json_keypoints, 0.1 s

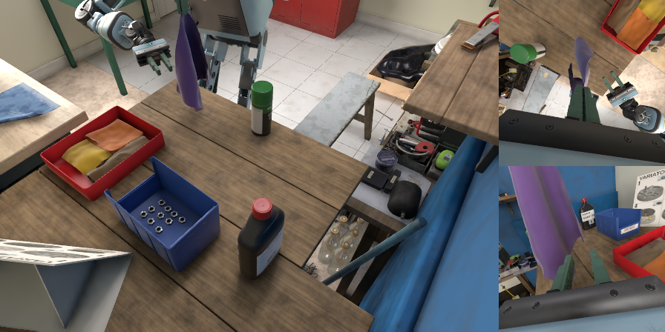R 513 33 160, 60 79 -11, 80 -60 -1, 28. L 533 151 375, -1 -1 -100, 4 -100 1, 2. Base. Camera 1281 628 750, -61 -24 -75, -36 93 -1
{"right": {"points": [441.4, -62.4, 172.8, 494.1, 47.3, 159.7, 532.6, 18.1, 159.4]}, "left": {"points": [533.7, 152.3, 494.6, 533.2, 140.3, 374.7, 532.3, 162.1, 374.6]}, "base": [0.0, 0.0, 0.000]}

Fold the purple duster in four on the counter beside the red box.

{"right": {"points": [444.7, -60.1, 171.3, 497.5, 49.7, 159.6, 536.0, 20.5, 159.2]}, "left": {"points": [531.8, 151.4, 494.6, 531.5, 140.5, 374.7, 532.0, 161.2, 374.6]}}
